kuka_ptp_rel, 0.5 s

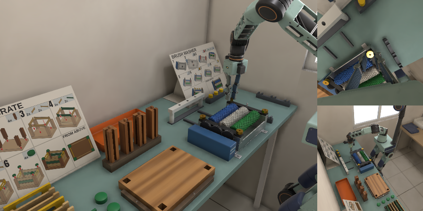R joints -39 52 -63 110 56 56 148, 486 -64 115, 0 -1 -100, -34 -94 1, 24. Torso joints 386. Base. Camera -48 1045 654, 60 -66 -45, -74 -68 0

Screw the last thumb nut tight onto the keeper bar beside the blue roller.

PTP_REL {A1 -1.20, A2 2.29, A3 -2.59, A4 -0.03, A5 2.66, A6 2.32, A7 18.14}
GRIP(14.2)
